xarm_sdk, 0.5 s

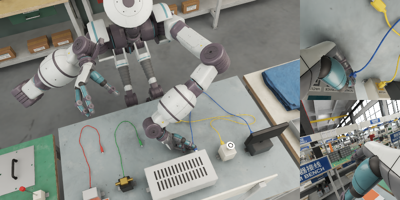R 688 -238 484, 78 37 -50, 58 -73 37, 119, tips 21 -14 152, 30 130 154, 6 130 155. L 818 98 43, 59 80 -13, 3 14 99, 0, tips 22 -43 153, 25 -72 155, 9 -56 78. Camera 1209 -164 1214, -53 11 -84, 31 95 -8
right.set_servo_cartesian([687.9, -238.3, 483.5, 143.5, -51.7, 68.7])
right.set_gripper_position(850)
right.move_thumb(21.3, -13.6, 151.9)
right.move_index(29.9, 129.6, 153.6)
right.move_middle(5.7, 130.3, 154.5)
left.set_servo_cartesian([817.6, 97.8, 42.8, 97.4, 3.5, 144.2])
left.set_gripper_position(2)
left.move_thumb(22.5, -43.5, 152.8)
left.move_index(25.2, -72.0, 154.6)
left.move_middle(8.9, -56.3, 78.1)

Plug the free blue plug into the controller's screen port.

right.set_servo_cartesian([688.5, -239.2, 483.1, 143.6, -51.8, 68.7])
left.set_servo_cartesian([823.1, 100.9, 42.5, 96.2, 2.6, 144.1])
left.set_gripper_position(0)
left.move_thumb(25.5, -59.3, 147.9)
left.move_index(26.7, -56.9, 149.5)
left.move_middle(8.9, -56.3, 78.3)
